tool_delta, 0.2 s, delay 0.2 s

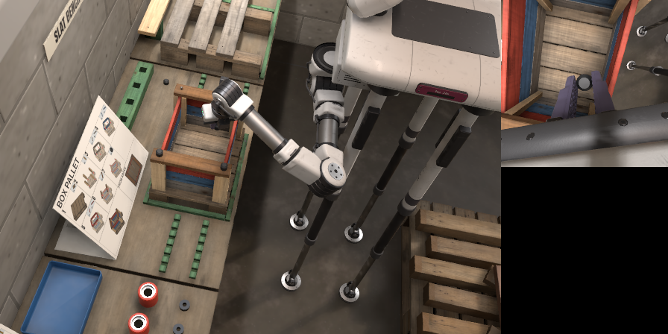R 53 1308 1085, -6 95 30, 97 -2 25, 21. Base. Camera 1583, 10 81 58, 99 -12 0

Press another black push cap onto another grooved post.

R578579526486509538479 B500500500
